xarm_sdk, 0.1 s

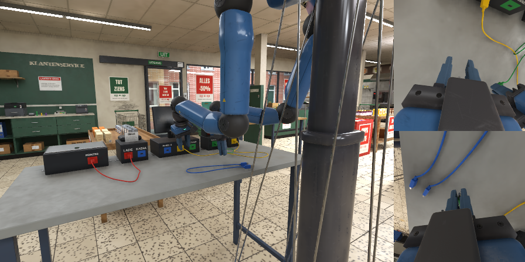R 372 37 55, -13 -8 -99, 83 53 -15, 9. L 458 212 97, 34 -24 -91, 0 -97 26, 32. Base. Camera -466 648 320, 87 -48 -15, -49 -87 -1
right.set_servo_cartesian([372.1, 37.2, 55.4, -171.2, -0.1, 122.5])
right.set_gripper_position(80)
left.set_servo_cartesian([457.8, 211.9, 96.8, 164.3, -19.1, 5.2])
left.set_gripper_position(288)
base.move(0.0, 0.0, 0.0)

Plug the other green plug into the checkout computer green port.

right.set_servo_cartesian([380.9, 37.6, 57.2, -168.3, -0.2, 114.5])
right.set_gripper_position(0)
left.set_servo_cartesian([457.6, 211.9, 96.9, 164.3, -19.1, 5.2])
base.move(0.1, 0.0, 0.0)
